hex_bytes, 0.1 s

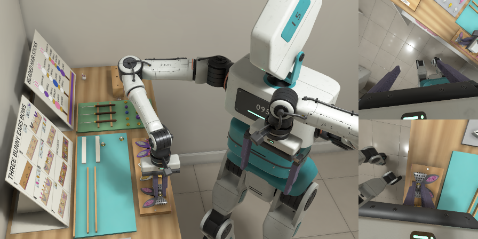R -25 1197 1005, 0 100 0, -99 0 -17, 17. L 272 878 803, 0 100 0, -77 0 64, 128. Base. Camera 1235, 2 65 76, 100 -4 0

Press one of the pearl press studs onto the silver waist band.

8027FD7EA800800800FF3800800800800800800000800800800
